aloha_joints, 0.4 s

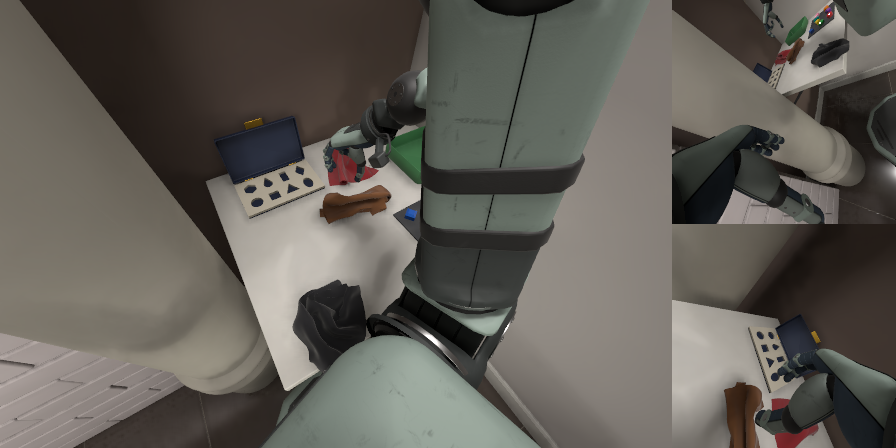R joints 166 -4 -59 133 -51 -16 -41, 367 -349 183, 1 1 -100, 98 21 1, 49, tips 13 9 105, 20 70 106, 5 71 105, -9 34 55. L joints 102 106 121 137 83 -41 -100, 270 329 164, 1 0 -100, -58 82 -1, 81, tips 13 10 103, 18 -89 104, 3 -90 105, -11 -90 102. Torso joints 667. Base. Head -46 54. Camera 102 -51 551, 41 -42 -81, -72 -70 0
[1.788, 1.855, 2.114, 2.383, 1.446, -0.723, -1.738, 1.00, 0.013, 0.010, 0.103, 0.018, -0.089, 0.104, 0.003, -0.090, 0.105, -0.011, -0.090, 0.102, 2.897, -0.070, -1.037, 2.326, -0.897, -0.286, -0.719, 0.61, 0.013, 0.009, 0.105, 0.020, 0.070, 0.106, 0.005, 0.071, 0.105, -0.009, 0.034, 0.055, 0.667, 0.000, 0.000, 0.000, -0.798, 0.948]

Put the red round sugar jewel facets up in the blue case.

[1.789, 1.857, 2.115, 2.385, 1.446, -0.724, -1.737, 1.00, 0.013, 0.010, 0.103, 0.018, -0.089, 0.104, 0.003, -0.089, 0.105, -0.011, -0.090, 0.102, 2.763, 0.096, -1.408, 2.282, -1.180, -0.429, -1.047, 0.62, 0.013, 0.009, 0.105, 0.020, 0.071, 0.106, 0.005, 0.070, 0.105, -0.009, 0.034, 0.055, 0.667, 0.000, 0.000, 0.000, -0.798, 0.948]
